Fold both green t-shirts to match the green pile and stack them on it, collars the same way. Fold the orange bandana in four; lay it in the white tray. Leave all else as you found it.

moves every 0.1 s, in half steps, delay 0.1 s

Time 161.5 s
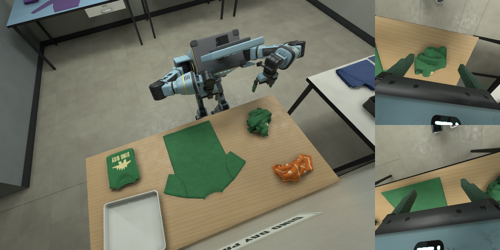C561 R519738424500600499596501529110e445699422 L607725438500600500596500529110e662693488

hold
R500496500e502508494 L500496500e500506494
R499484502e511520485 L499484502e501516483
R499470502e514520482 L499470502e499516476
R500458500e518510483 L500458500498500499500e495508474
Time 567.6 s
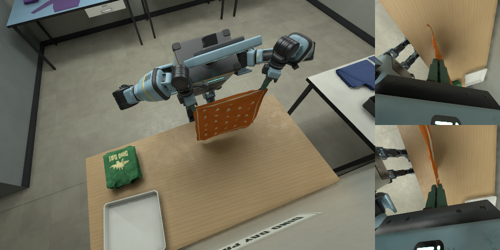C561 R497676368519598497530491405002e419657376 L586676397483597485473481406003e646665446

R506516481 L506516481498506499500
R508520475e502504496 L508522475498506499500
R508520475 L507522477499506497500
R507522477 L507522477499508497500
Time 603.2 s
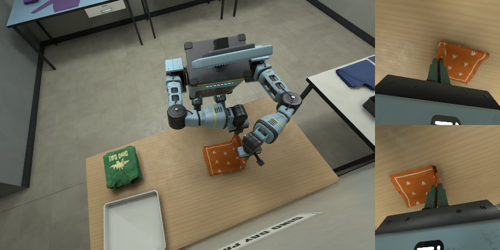C561 R560741365511599497598490520005e478681361 L569741329510599502403510480004e620691381

R530500510 L532500511 B503484500
R532500511 L532500511 B503484500
R532500511 L533500509 B503484500
R530500510 L531500509 B503484500
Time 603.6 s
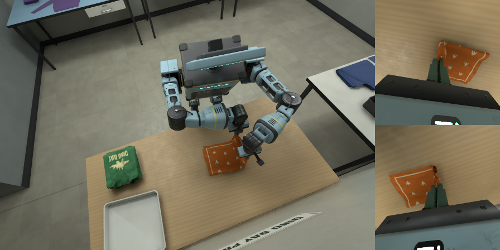C561 R560741365511599497597490520005e478681360 L569741329510599501403510480004e620691382

R528500510 L528500510 B503484500
R528500510 L530500510 B503485500
R528500510 L530500510 B503486500
R528500510 L528500510 B502486500
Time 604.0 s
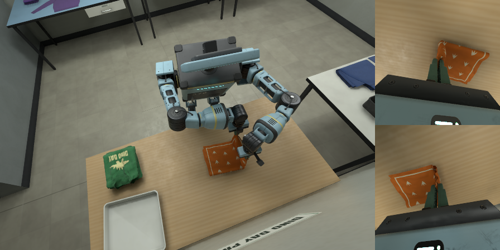C561 R560741365511599497598490520005e478682359 L569741329510599502403510480004e619691382

R527500509 L525500508 B502487500
R523500507 L522500509 B502488500
R523500507 L523500507 B502488500
R523500507 L523500507 B502489500
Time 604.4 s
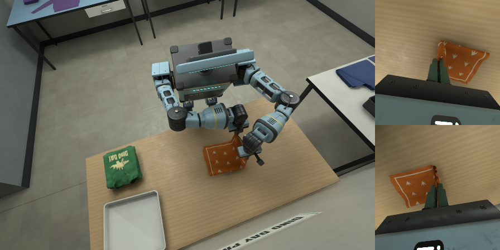C561 R560741365511599497598490520005e478682360 L569741329510599502403510480004e618691383

R519500506 L519500506 B502490500
R517500505 L516500504 B502492500
R515500506 L516500504 B502492500
R513500505 L515500506 B501493500
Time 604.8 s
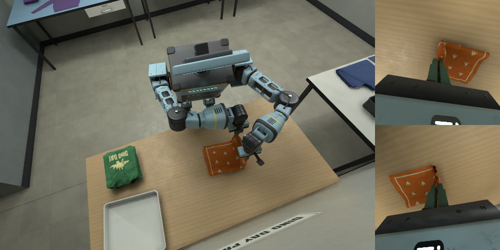C561 R560741365511599497598490520005e478682360 L569741329510599502403510480004e617691384

R511500505 L511500505 B501495500
R509498504 L507498503 B501496500
R508500501 L508500501 B501497500
R504500500 B500498500
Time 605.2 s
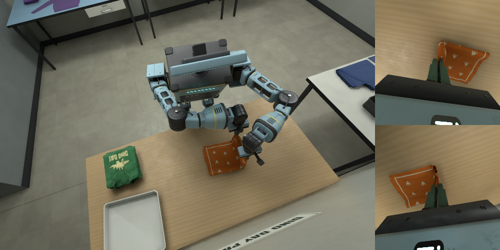C561 R560741365511599497598490520005e478682360 L569741329510599502403510480004e617691384

hold
hold
hold
L500500500
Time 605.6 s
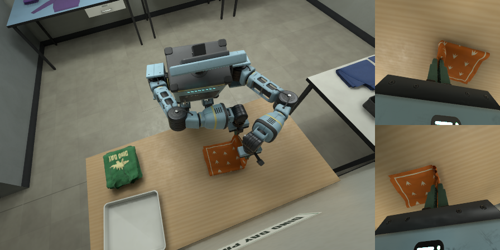C561 R560741365511599497598490520005e478682360 L569741329510599502403510480004e617691385

hold
hold
hold
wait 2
R492502499 L490504498
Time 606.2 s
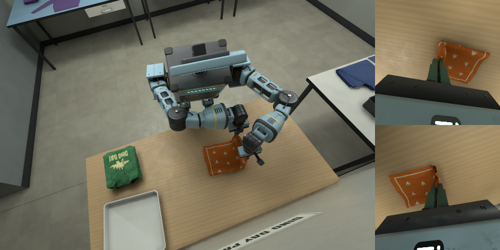C561 R560741365511599497598490520005e478682360 L569741329510599502403510480004e617691385

R484506498501500498500 L482506497501500498500
R478508495 L476508496
R478508495502500496500 L476508495502500496500
R478510495 L474510494
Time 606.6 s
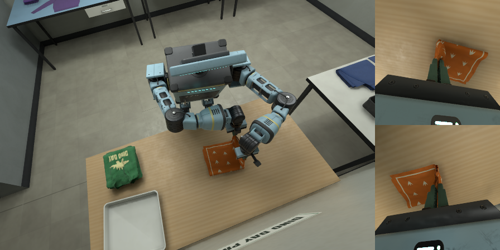C561 R556742364513599497597488520005e473683358 L565743328512599502403512480004e613692382

R476512495501500498500 L472512495499500497500
R472514495502500496500 L469514496500500496500
R469516496500500496500 L468516493
R468518493500500496500 L466518493502500496500
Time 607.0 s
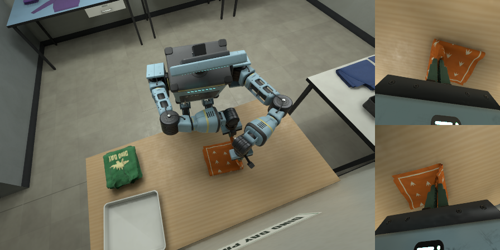C561 R550746363515599498597485520005e466685355 L558746327514599502403514480004e607693378

R468520493502500496500 L464518494502500496500
R464522494502500496500 L462520493502500496500
R462524493502500494500 L462524493500500494500
R462528493502500494500 L462530493500500494500
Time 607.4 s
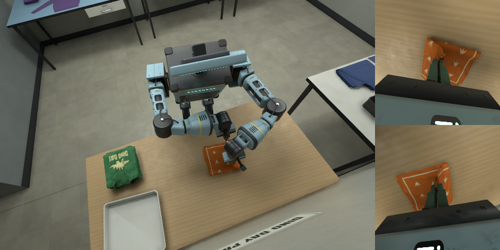C561 R543750362519598499596482520005e457688352 L550750326518598504404518481004e599695374

R463532491500500494500 L462532493500500494500
R463534491500500494500 L462534493500500494500
R464534494 L463534491
R464536494502500496500 L464536492500500496500
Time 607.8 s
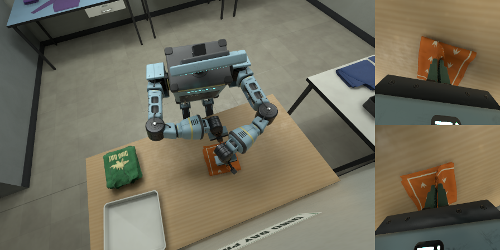C561 R534758360522597499596478520005e447693351 L541758324522598504404522481004e589699371

R466534493500500494500 L468534493500500494500
R468534493501500492500 L470534494501500492500
R472532495501500492500e462516502 L472532495501500492500
R476530496503500493500 L474530496502500494500
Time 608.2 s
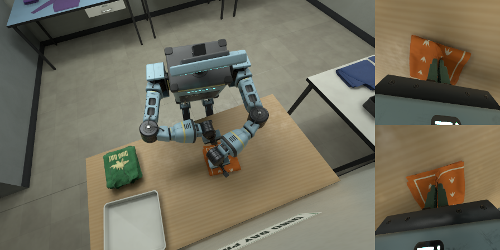C561 R527765359528596500594473520005e437698351 L535765322527596505406528481004e579703369

R476526495500500494500 L476526495502502496500
R478524495500500494500 L478526495500502494500
R481522494 L480524496500500494500
R483520495502500496500 L482520497500500496500
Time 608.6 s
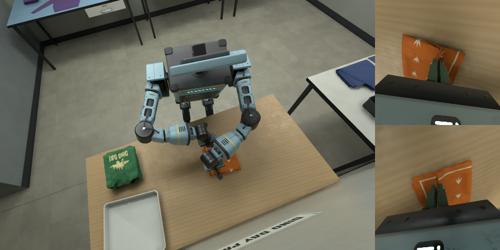C561 R523771357532595501593469519005e431701352 L530771321531595506407532482004e570706368

R484520498502500496500 L484518498499500497500
R484518498502500496500 L486518498502500496500
R486514496500500496500 L486516498502500496500
R492510499 L490510498
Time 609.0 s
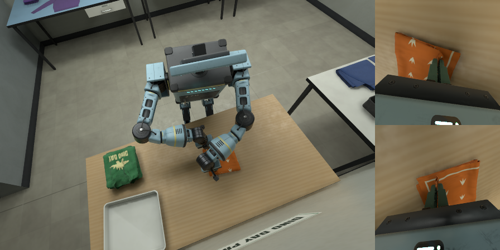C561 R519775357534594502592466519005e426704353 L526775321533594507408534482004e564708369

R498504499
hold
hold
R496506498502500496500 L496506498500500496500
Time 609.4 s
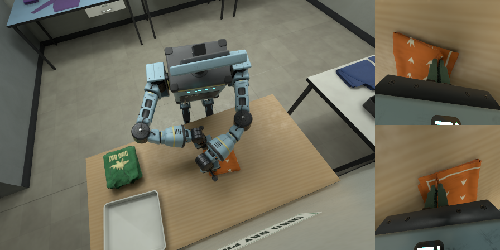C561 R519775357535594501592466519005e426705353 L526775321534594507408534482004e563708369

R492514499501500492500 L490512498501500492500
R488518497501500492500 L486514498502500490500
R490516498501500492500 L488512497501500492500
hold
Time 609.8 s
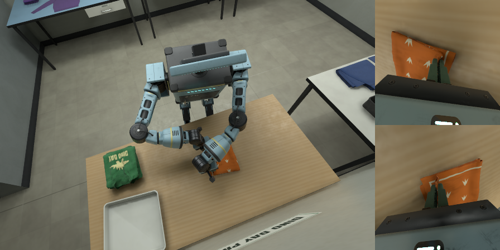C561 R517779356540591503590460519005e421708354 L523778320540592508410540482004e555711370

R500504500501500498500 L500502500501500498500
hold
R500500500
hold
R500500500500500500510 L500500500500500500508
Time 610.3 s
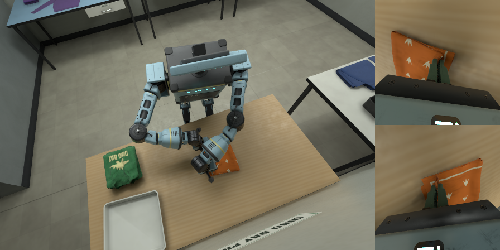C561 R517779356541591503590460519005e421708354 L523778320540591508410541482004e554711370

R500500500499500502507 L498498499499500502500
R497498501498500504512 L498496499500500506516
R496498500499500508500 L496498498499500508500
R494500498498500510516 L494498498498500510508
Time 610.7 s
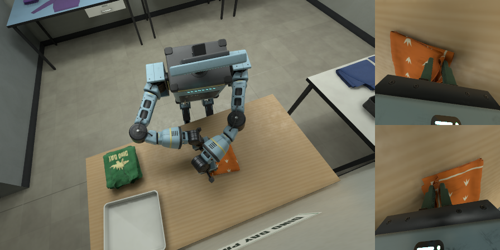C561 R516779356537593502591464519029e422707354 L523778320536593507409537482029e556710369

R490502498498500516500 L490500498496500516500
R484502498496500520500 L484502496496500520500
R478502495495500522500 L478502495497500523500
R473502493495500522504 L474502496495500522504
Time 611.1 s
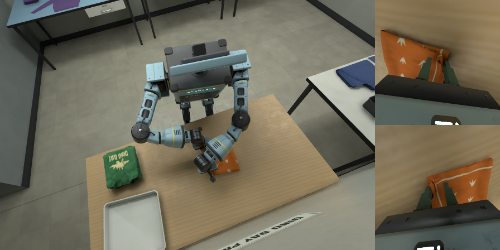C561 R512779355523597499595478520034e426704353 L519778319521598504404522481034e562710369

R468502493497502523500 L467504495495500522500
R464502494495502522500 L462504493495500522500
R458504491497500518500 L458504491497500518500
R458504491498500514500e487484501 L458504491498500514500
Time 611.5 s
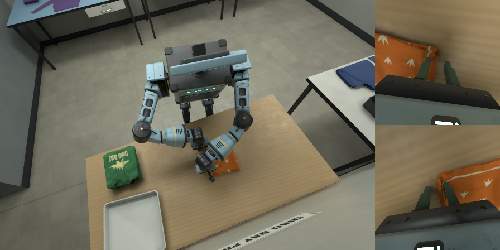C561 R505780354509600497598492520034e427701352 L512779318508600502402509481034e563712369

R470502494498500510500e491486501 L467502495498500510500
R486498498498500506500e500488500 L484496498498500506500
R494490500498500504500e504490500 L496490498498500504500
R498482499500500504503 L500484500498500504503
